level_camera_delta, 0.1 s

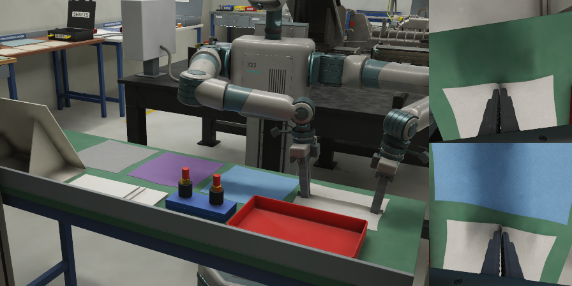R 287 630 1309, 10 99 -5, 45 0 89, 4. L 471 630 1214, -11 99 5, -45 0 -89, 3. Base. Camera 645, 1 34 94, 100 -1 0

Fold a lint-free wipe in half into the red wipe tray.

R500502500500500500499 L501501500500500500499
